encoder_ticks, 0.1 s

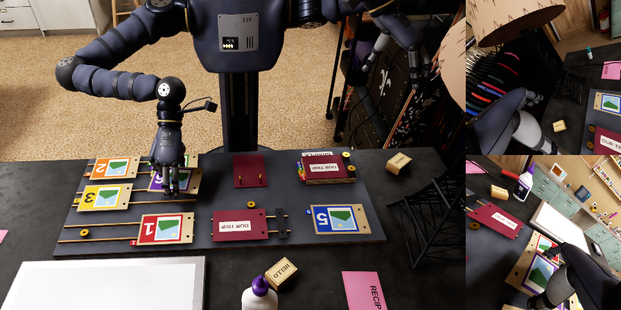R joints 73 48 -80 118 42 -85 78, 536 -177 827, 2 0 -100, 99 -14 2, 86, tips 15 -3 124, 23 99 126, 6 98 125, -10 40 60, -21 40 54. L joints 131 60 -102 114 80 -108 93, 476 329 1070, 0 0 -100, -67 -74 0, 96, tips 15 12 123, 21 -106 124, 4 -106 125, -13 -107 122, -28 -104 102. Torso joints 571. Base. Camera 1180 -25 1491, -74 -1 -68, 2 100 -4
2879,2595,1142,3393,2521,1087,2933,86,15,-3,124,23,99,126,6,98,125,-10,40,60,-21,40,54,3537,2728,882,3350,2960,817,3108,96,15,12,123,21,-106,124,4,-106,125,-13,-107,122,-28,-104,102,571,0,0,2048

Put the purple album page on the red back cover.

2876,2473,1142,3388,2496,884,3139,71,15,8,125,23,96,127,6,89,125,-10,41,57,-21,41,52,3537,2728,883,3350,2960,817,3108,96,15,12,123,21,-106,124,4,-106,125,-13,-107,122,-28,-104,102,571,0,0,2048
